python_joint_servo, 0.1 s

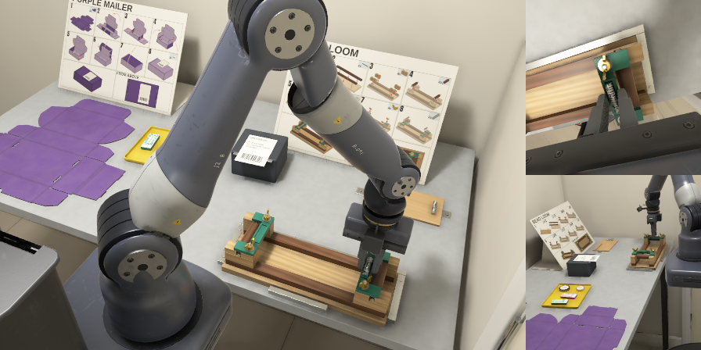R joints 51 37 100 0 43 -51, 310 -313 89, 0 0 -100, 0 -100 0, 16. Torso joints 539. Base. Camera -317 -341 789, 72 28 -64, 38 -92 2
arm.servo_j([0.897, 0.652, 1.751, -0.003, 0.743, -0.892])
arm.gripper.move(0.016)
torso.move(0.539)
base.move(0.000, 0.000, 0.000)

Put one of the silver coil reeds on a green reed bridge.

arm.servo_j([0.896, 0.650, 1.753, -0.003, 0.745, -0.891])
arm.gripper.move(0.024)
